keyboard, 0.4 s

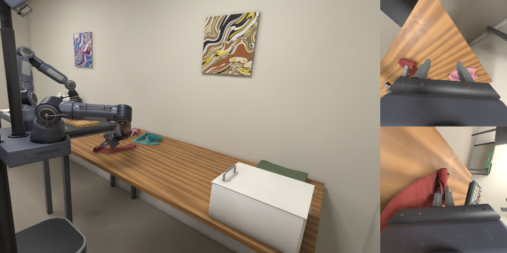R -587 516 1390, -80 59 10, -59 -81 7, 6. L -830 338 1584, 25 97 4, -15 0 99, 66. Base. Camera 550, 2 23 97, 100 -8 0

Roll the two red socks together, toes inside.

R> x1
